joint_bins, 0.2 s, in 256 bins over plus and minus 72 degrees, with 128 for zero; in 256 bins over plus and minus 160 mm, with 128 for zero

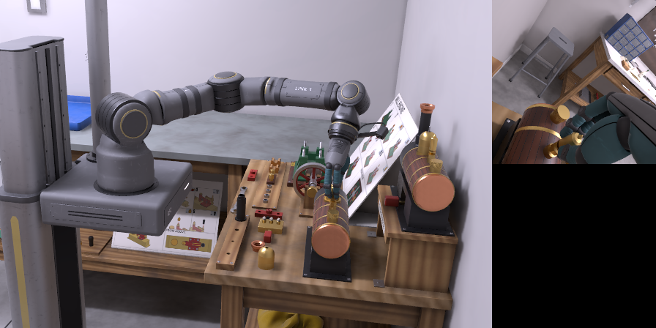R joints -45 81 -90 66 43 92 88, 543 -31 168, 1 -3 -100, -35 -94 3, 6, tips 11 30 104, 20 48 105, 5 50 106. Torso joints 584. Base. Camera 505 -1173 636, -13 93 -34, 99 15 4

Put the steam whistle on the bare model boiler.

147 128 133 100 133 150 158 0 128 128 128 128 128 128 128 128 128 128 128 128 128
